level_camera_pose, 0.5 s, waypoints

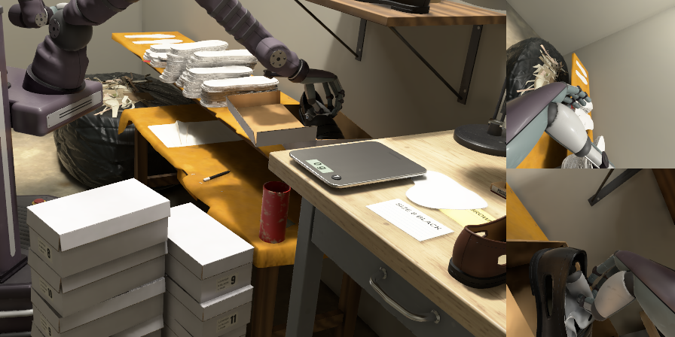R 255 532 1664, 46 89 -8, 73 -33 59, 0, tips 22 30 139, 22 47 143, 2 39 139, -11 39 134, -27 45 121. L -571 404 2315, 94 -17 31, 24 -33 -91, 114, tips 15 24 137, 21 -109 141, 4 -109 141, -13 -110 136, -28 -111 118. Camera 829, 3 40 92, 100 -8 0
R564633666546589492573467559000t500500500i500500500m500500500r500500500l500500500 L357601829594483531524467409114t500500500i500500500m500500500r500500500l500500500

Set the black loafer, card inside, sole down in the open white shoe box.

R563644668535593510575466556000t498540482i494473484m503491494
